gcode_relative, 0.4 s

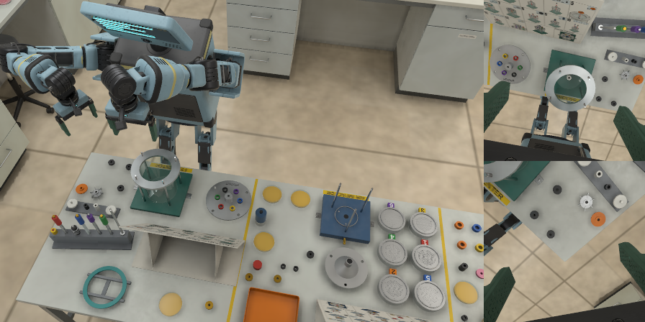R 350 -237 403, 0 1 -100, 86 -50 -1, 110. L 508 76 601, 0 0 -100, 0 -100 0, 110. Base. Camera 1214 542 1539, -58 -11 -81, -20 98 0

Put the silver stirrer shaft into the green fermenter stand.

T1 G91 G1 X48.3 Y32.9 Z-23.0 A0.0 B0.0 C0.0 S51.7
T2 G91 G1 X-14.6 Y24.9 Z-13.3
M100 (base) 0.3 -0.1 0.0
